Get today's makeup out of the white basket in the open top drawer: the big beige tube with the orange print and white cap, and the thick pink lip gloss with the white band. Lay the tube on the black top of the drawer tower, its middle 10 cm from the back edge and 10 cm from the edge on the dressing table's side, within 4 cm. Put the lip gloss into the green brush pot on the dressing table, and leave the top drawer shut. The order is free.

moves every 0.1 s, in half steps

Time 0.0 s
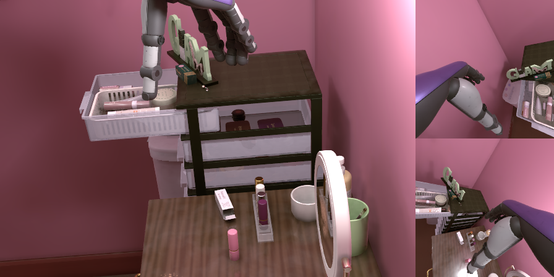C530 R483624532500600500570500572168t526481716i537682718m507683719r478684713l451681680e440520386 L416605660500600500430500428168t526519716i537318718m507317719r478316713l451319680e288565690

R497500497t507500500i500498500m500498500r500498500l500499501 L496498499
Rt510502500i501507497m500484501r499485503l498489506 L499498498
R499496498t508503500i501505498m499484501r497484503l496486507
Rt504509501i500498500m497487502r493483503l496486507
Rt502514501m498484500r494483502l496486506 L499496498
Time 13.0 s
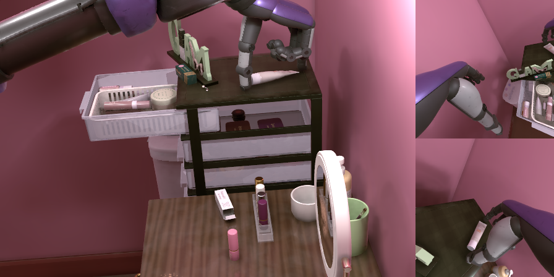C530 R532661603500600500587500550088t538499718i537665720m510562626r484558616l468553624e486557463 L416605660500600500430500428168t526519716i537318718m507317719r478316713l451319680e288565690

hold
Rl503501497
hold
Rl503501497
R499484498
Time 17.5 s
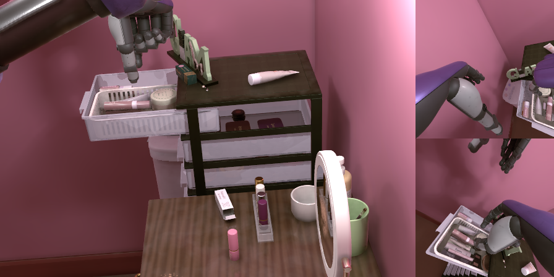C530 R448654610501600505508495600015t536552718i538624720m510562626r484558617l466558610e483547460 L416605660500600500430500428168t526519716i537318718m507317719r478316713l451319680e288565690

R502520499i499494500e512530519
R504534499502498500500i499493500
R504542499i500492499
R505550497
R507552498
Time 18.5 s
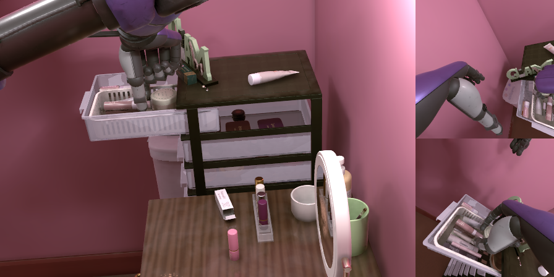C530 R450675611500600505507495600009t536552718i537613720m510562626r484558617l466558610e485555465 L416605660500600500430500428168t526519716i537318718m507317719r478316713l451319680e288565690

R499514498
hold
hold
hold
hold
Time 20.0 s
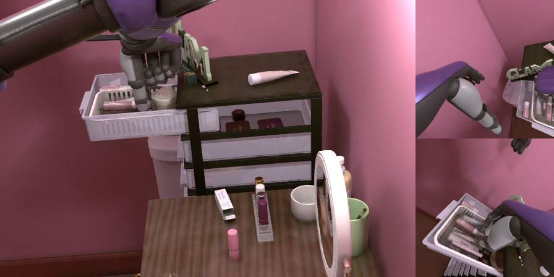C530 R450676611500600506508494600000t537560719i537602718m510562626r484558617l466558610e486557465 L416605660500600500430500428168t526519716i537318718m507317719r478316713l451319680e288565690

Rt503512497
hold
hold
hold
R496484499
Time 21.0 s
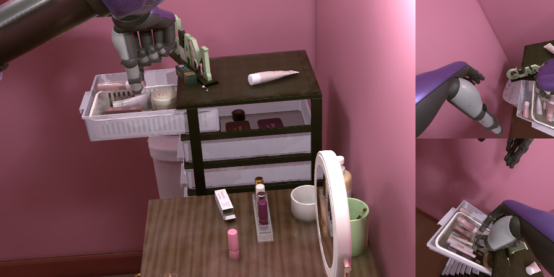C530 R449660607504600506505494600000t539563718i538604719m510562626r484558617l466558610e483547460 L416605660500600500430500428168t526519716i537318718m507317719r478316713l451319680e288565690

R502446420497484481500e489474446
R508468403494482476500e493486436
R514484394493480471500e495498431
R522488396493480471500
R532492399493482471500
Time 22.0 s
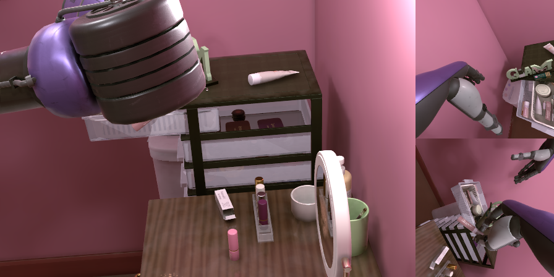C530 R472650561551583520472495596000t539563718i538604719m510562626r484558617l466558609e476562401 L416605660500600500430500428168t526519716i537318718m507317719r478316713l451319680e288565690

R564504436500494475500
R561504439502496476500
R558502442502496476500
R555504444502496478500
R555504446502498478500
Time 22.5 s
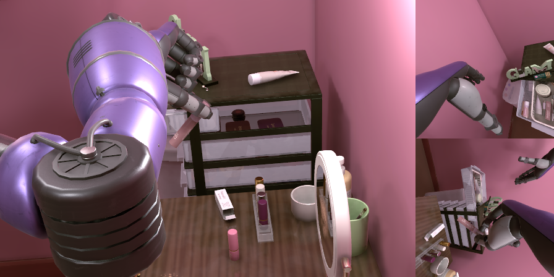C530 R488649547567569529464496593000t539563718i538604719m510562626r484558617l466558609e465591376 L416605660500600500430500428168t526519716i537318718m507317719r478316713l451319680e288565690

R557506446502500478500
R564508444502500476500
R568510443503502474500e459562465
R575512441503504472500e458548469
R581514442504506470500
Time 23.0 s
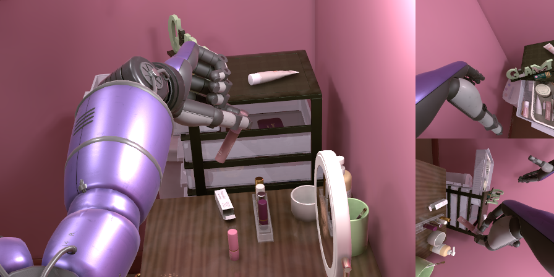C530 R508650533581549532463500593000t539563718i538604719m510562626r484558617l466558609e447621360 L416605660500600500430500428168t526519716i537318718m507317719r478316713l451319680e288565690

R584518445504508470500
R586520445504512468500
R587522450504514468500
R588522454504516468500
R585524460504516470500
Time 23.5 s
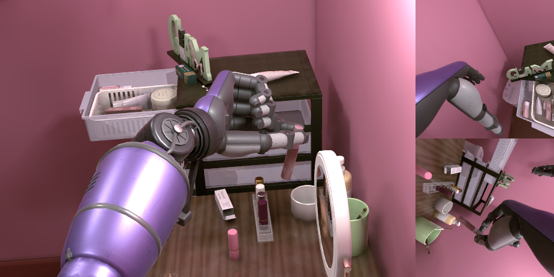C530 R534654520595522523475505597000t539563718i538604719m510562626r484558617l466558609e432639356 L416605660500600500430500428168t526519716i537318718m507317719r478316713l451319680e288565690

R577522466504514474500
R563518471504512476500
R552514474503510480500
R540512481504506484500
R530508487502504490500
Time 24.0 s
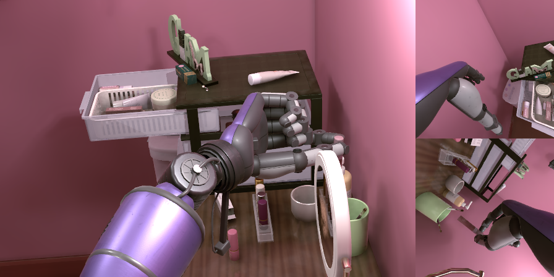C530 R550658513599503514486506599000t539563718i538604719m510562626r484558617l466558609e423661363 L416605660500600500430500428168t526519716i537318718m507317719r478316713l451319680e288565690

R517506492501504494500
hold
R497498497500500500500 L497498497
hold
hold
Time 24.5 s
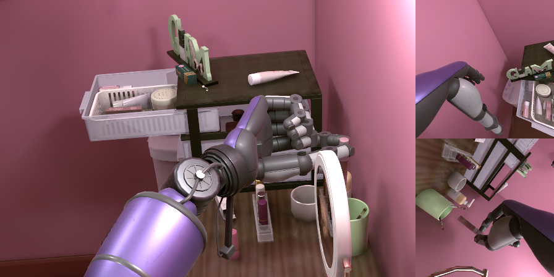C530 R551658512599502513487506599000t539563718i538604719m510562626r484558617l466558609e422665365 L416605660500600500430500428168t526519716i537318718m507317719r478316713l451319680e288565690

hold
R501510494
R502522490
R503538488
R501548488
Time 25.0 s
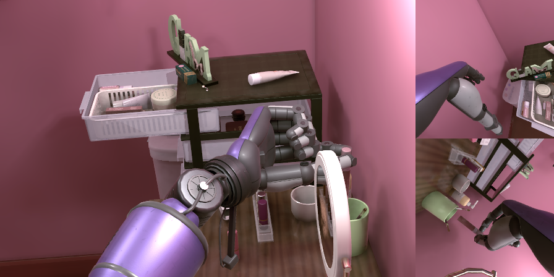C530 R552664511599502513487506599000t539563718i538604719m510562626r484558617l466558609e419667365 L416605660500600500430500428168t526519716i537318718m507317719r478316713l451319680e288565690

R499556489
R494562492
R493564494
R493566496500500502500
R494558499
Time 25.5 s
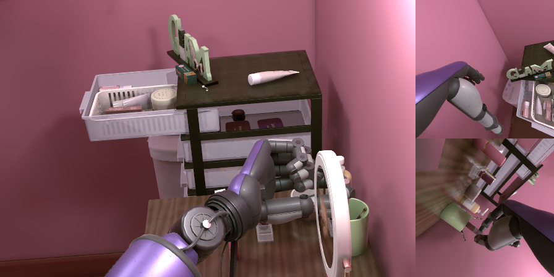C530 R552682509599502513487506599000t539563718i538604719m510562626r484558617l466558609e410677369 L416605660500600500430500428168t526519716i537318718m507317719r478316713l451319680e288565690

R494550499
R496542499
R498532500
R498522500
R498516500
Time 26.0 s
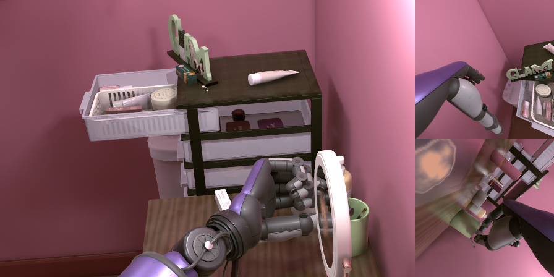C530 R551692510599502513487506599000t539563718i538604719m510562626r484558617l466558609e405683373 L416605660500600500430500428168t526519716i537318718m507317719r478316713l451319680e288565690

hold
R498500500
hold
hold
Rt502492500i500505500
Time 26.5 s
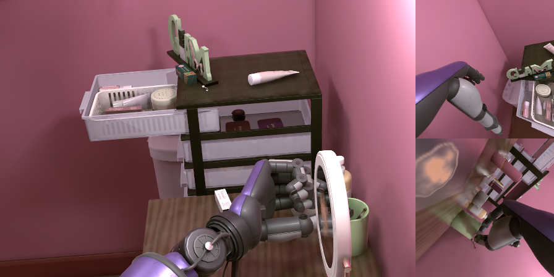C530 R551692510599502513487506599000t539563718i538604719m510562626r484558617l466558609e405683373 L416605660500600500430500428168t526519716i537318718m507317719r478316713l451319680e288565690

Rt503493499
Rt504493499i499505500
Rt500495500i500505500
Rt496499501i500502500
Rt495501501
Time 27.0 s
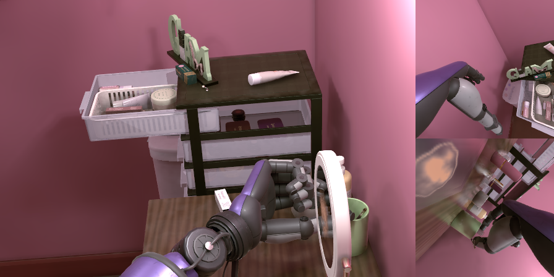C530 R551692510599502513487506599006t540554718i537611719m510562626r484558617l466558609e405683373 L416605660500600500430500428168t526519716i537318718m507317719r478316713l451319680e288565690

Rt496502500
hold
Rt499501500i499499500
hold
hold
R496480499
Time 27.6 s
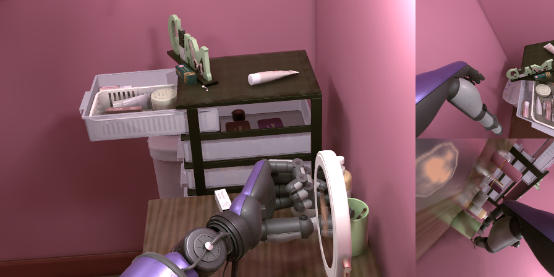C530 R551692510599502513487506599003t537556718i536610719m510562626r484558617l466558609e405683373 L416605660500600500430500428168t526519716i537318718m507317719r478316713l451319680e288565690

R494458499
R489434501500500502500
R482424508500502506500
R461430523502506517500
R441448537503510528500
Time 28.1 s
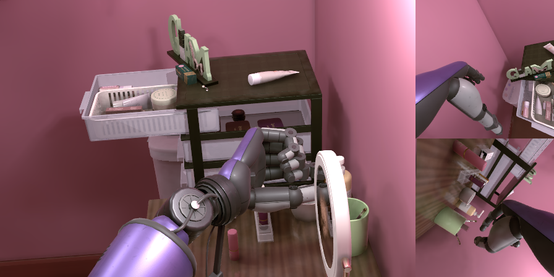C530 R545676513599511511489504599003t537556718i536610719m510562626r484558617l466558609e414673367 L416605660500600500430500428168t526519716i537318718m507317719r478316713l451319680e288565690

R430462546504512534500e571494537
R430468548506510534500e575504552
R432470547506510534500
R432472547506508534500e598484560
R439474544504506532500e608456552
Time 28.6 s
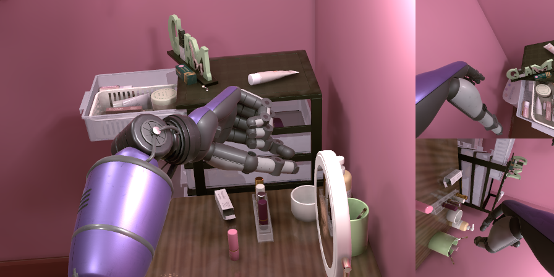C530 R526671526591542501500499600003t537556718i536610719m510562626r484558617l466558609e431672377 L416605660500600500430500428168t526519716i537318718m507317719r478316713l451319680e288566690

R447476538505506530500e608442546
R452478533505506528500e594452553
R453480531505506528500e574480566
R455480532504506526500e558506579
R452480533504504526500e552520589
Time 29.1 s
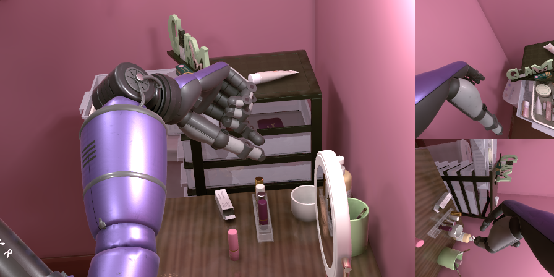C530 R512667534578562495508498600003t537556718i536610719m510562626r484558617l466558609e451664390 L416605660500600500430500428168t526519716i537318718m507317719r478316713l451319680e288565690

R452480535505506528500e547526599
R451480537505506530500e543528608
R448476541505508530500
R441476545505508530500
R431476551505508530500
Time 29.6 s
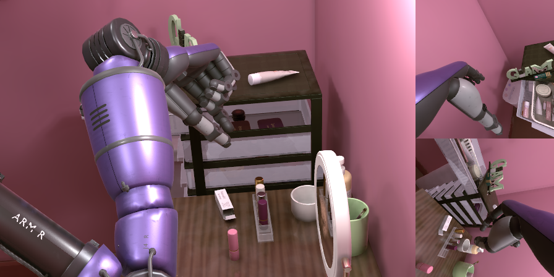C530 R497663545558581493516497599003t537556718i536610719m510562626r484558617l466558609e461669416 L416605660500600500430500428168t526519716i537318718m507317719r478316713l451319680e288565690

R424478555504510532500
R417478559503508530500e534496626
R412478560502506523500e549458593
R413480558504506517500e555436570
R412484556504504516500e550434562
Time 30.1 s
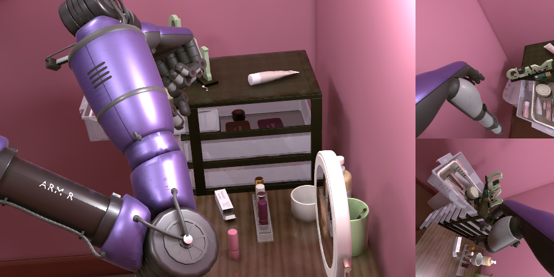C530 R473659560540591490525500597003t537556718i536610719m510562626r484558617l466558609e473663443 L416605660500600500430500428168t526519716i537318718m507317719r478316713l451319680e288565690

R410486555505500514500e540436562
R407488557503498511500e537434565
R405490556e521454582
R405490556503498505500e512464590
R403492556e512448590
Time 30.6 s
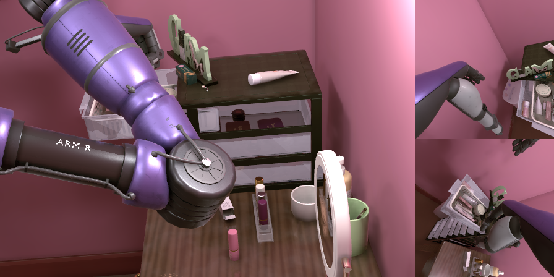C530 R448657575537592490526500597003t537556718i536610719m510562626r484558617l466558609e481646467 L416605660500600500430500428168t526519716i537318718m507317719r478316713l451319680e288565690

R403490556e515426586
R403490556e511418585
R403490556e507408584
R403494556501496504500e499408586
R402498553e491406584
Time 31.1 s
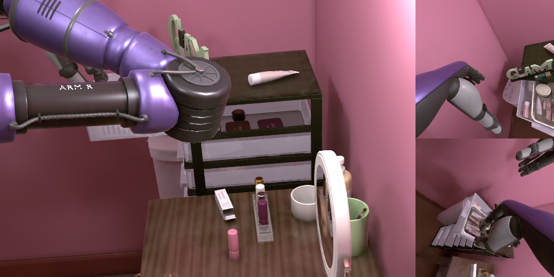C530 R424656589538592489526501597003t537556718i536610719m510562626r484558617l466558609e483621496 L416605660500600500430500428168t526519716i537318718m507317719r478316713l451319680e288565690

R399506549503498505500e484408580
R398514542e477410575
R406524536e474422563
R416534528e475436549
R441544520e482448529
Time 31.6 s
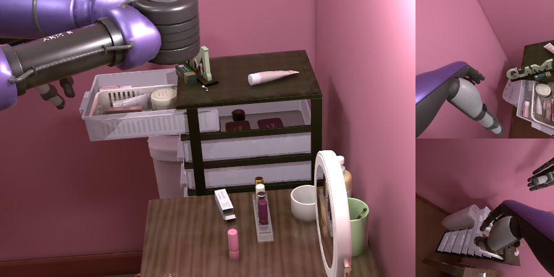C530 R400663599539592490526500597003t537556718i536610719m510562626r484558617l466558609e473596521 L416605660500600500430500428168t526519716i537318718m507317719r478316713l451319680e288565690

R468550512e498454501
R488546505e508480484
R498534501e520508472
R498524500
hold
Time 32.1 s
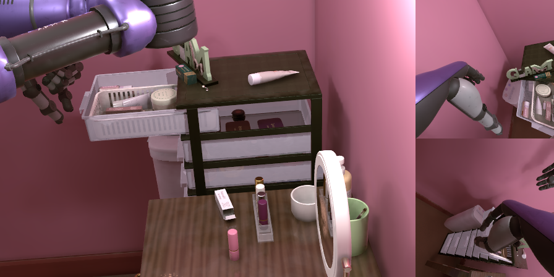C530 R399673600537592490525500597003t537556718i536610719m510562626r484558617l466558609e471589524 L416605660500600500430500428168t526519716i537318718m507317719r478316713l451319680e288565690

hold
hold
hold
hold
R507498498499500496500
R519498499498500493500
